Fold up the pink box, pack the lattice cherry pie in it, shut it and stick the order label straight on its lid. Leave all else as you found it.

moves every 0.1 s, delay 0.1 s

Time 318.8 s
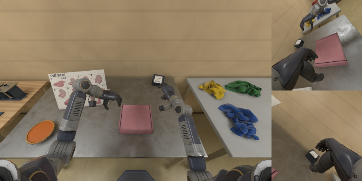C545 R544632381489576564483435574060t515509624i521584625m504584625r488585622l473587609e563635254 L460630348499600498407498463061t515491624i521416626m504415625r488415621l473413609e418622280 E500545

R502495520496519501500 L496496501500501502500
R503495520496519501500
R504495520496518501500
R504496520496518501500
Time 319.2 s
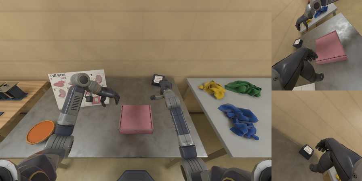C545 R546630391506580559508441580060t515509624i521584625m504584625r488585622l473587609e558633268 L457628350495600498406495466061t515491624i521416626m504415625r488415621l473413609e416618285 E500545

R503496519496517501500
R502496512498512500500
R501497505499507500500
hold
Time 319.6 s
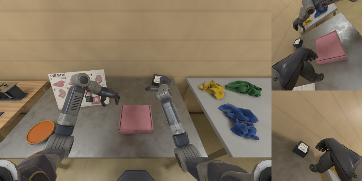C545 R548629397516583554524444579060t515509624i521584625m504584625r488585622l473587609e555629277 L457628349495600498406495466061t515491624i521416626m504415625r488415621l473413609e416618284 E500545

hold
hold
hold
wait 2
R500500500
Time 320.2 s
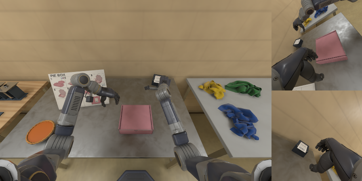C545 R548629397516583554524444579060t515509624i521584625m504584625r488585622l473587609e554629277 L457628349495600498406495466061t515491624i521416626m504415625r488415621l473413609e416618284 E500545

R501501500
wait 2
R500499499
hold
B504500500
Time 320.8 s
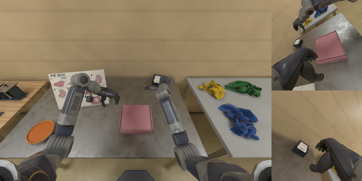C545 R548629397516583554524444579060t515509624i521584625m504584625r488585622l473587609e554629278 L457628349495600498406495466061t515491624i521416626m504415625r488415621l473413609e416618284 E500545

B515500499
B527501499
B537502499
B543502499
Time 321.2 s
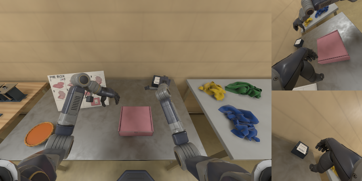C545 R548628399516583554524444579060t515509624i521584625m504584625r488585622l473587609e554629281 L457628351495600499406495466061t515491624i521416626m504415625r488415621l473413609e416618287 E500545

B545501498
B540501498
B532501499
B521500500
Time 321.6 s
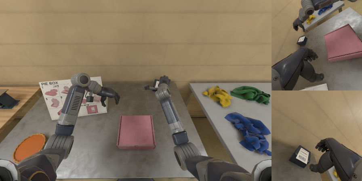C545 R548630397516583553524444579060t515509624i521584625m504584625r488585622l473587609e555629276 L457629349495600498406495466061t515491624i521416626m504415625r488415621l473413609e416618283 E500545

hold
hold
hold
hold
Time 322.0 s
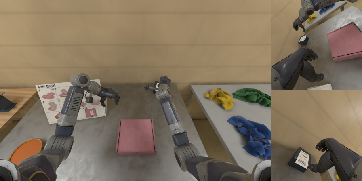C545 R548629397516583553524444579060t515509624i521584625m504584625r488585622l473587609e554629276 L457628348495600498406495466061t515491624i521416626m504415625r488415621l473413609e416618283 E500545

hold
hold
hold
hold
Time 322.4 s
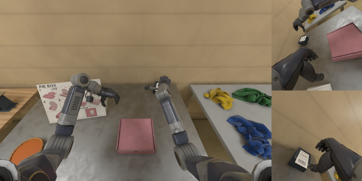C545 R548629398516583553524444579060t515509624i521584625m504584625r488585622l473587609e554629277 L457628349495600498406495466061t515491624i521416626m504415625r488415621l473413609e416618284 E500545

hold
hold
hold
R500505500e500504502 L500505500e500504501
